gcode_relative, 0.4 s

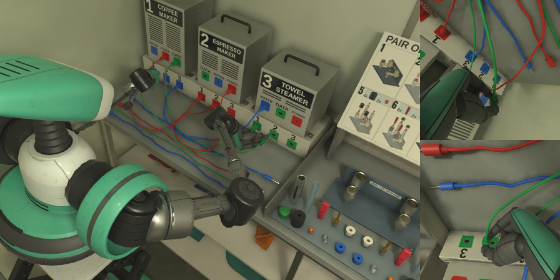R 640 -204 76, 77 -62 -14, -1 21 -98, 3, tips 15 34 124, 16 58 125, 6 45 63, -10 43 56, -22 42 51. L 553 310 156, 31 94 -17, -67 34 66, 3, tips 15 -35 125, 16 -60 126, 7 -45 63, -10 -43 56, -22 -42 51. Base. Camera -221 -588 983, 58 41 -71, 61 -79 4

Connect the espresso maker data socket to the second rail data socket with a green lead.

T1 G91 G1 X27.1 Y0.2 Z-23.6 A-5.5 B4.5 C5.4 S0.0
T1 M100 (thumb) -0.9 -9.0 3.5
T1 M100 (index) -1.3 8.4 4.1
T1 M100 (middle) 0.0 0.0 -1.1
T2 G91 G1 X17.8 Y-11.9 Z9.8 A4.1 B4.4 C-4.2 S0.0
T2 M100 (thumb) -1.3 -0.2 -0.8
